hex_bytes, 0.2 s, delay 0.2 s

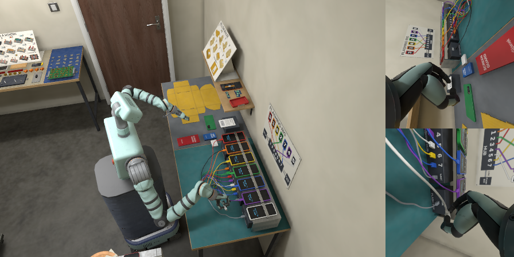R 137 1500 724, 28 79 -55, 89 0 45, 3, tips 15 28 90, 15 49 92, 5 38 53. L -94 1491 1429, 49 81 33, -73 17 66, 7, tips 15 -25 90, 15 -54 91, 6 -37 62. Base. Camera 1635, -3 75 67, 100 3 0

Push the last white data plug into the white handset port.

75987485C77B7FF788FFF800800800800800800800800800800800800800800800E79800800800800800800800800800800800800
